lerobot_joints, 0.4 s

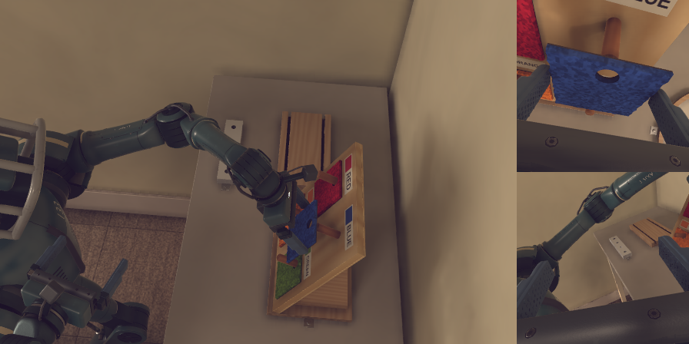R joints 70 53 -3 136 -64 65 22, 257 -107 409, 26 96 -14, 96 -27 -5, 110. L joints 107 14 -75 63 -108 94 47, 629 77 279, 52 0 -85, 0 -100 0, 103. Torso joints 342. Base. Camera 572 -624 1342, -3 62 -79, 100 8 2
{"right_j1.pos": 70.3, "right_j2.pos": 52.7, "right_j3.pos": -3.3, "right_j4.pos": 136.3, "right_j5.pos": -63.7, "right_j6.pos": 65.0, "right_j7.pos": 22.4, "right_grip.pos": 100, "left_j1.pos": 106.9, "left_j2.pos": 13.6, "left_j3.pos": -74.7, "left_j4.pos": 63.1, "left_j5.pos": -107.9, "left_j6.pos": 93.8, "left_j7.pos": 47.0, "left_grip.pos": 94, "t1.pos": 342.1, "forward.pos": 0.0, "left.pos": 0.0, "turn_left.pos": 0.0}

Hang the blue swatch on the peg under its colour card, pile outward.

{"right_j1.pos": 70.3, "right_j2.pos": 52.7, "right_j3.pos": -3.3, "right_j4.pos": 136.3, "right_j5.pos": -63.6, "right_j6.pos": 65.0, "right_j7.pos": 22.4, "right_grip.pos": 100, "left_j1.pos": 105.5, "left_j2.pos": 10.4, "left_j3.pos": -75.8, "left_j4.pos": 54.8, "left_j5.pos": -109.2, "left_j6.pos": 89.8, "left_j7.pos": 42.5, "left_grip.pos": 90, "t1.pos": 342.2, "forward.pos": 0.0, "left.pos": 0.0, "turn_left.pos": 0.0}
